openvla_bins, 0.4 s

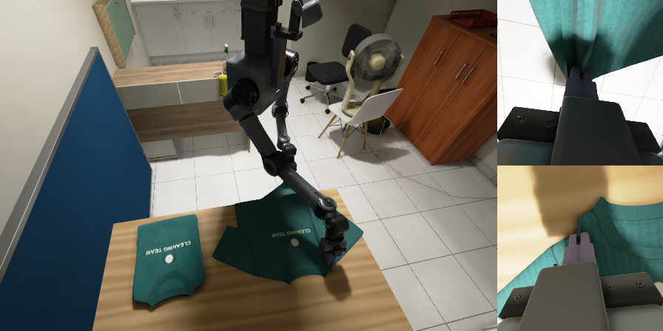R 348 407 1023, 4 86 50, -99 12 -12, 4. L 244 89 1502, 4 84 54, -98 14 -14, 5. Base. Camera 1838, 1 -67 -75

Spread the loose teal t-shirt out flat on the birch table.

128 109 108 128 128 128 0 128 109 107 128 128 128 6 128 128 128
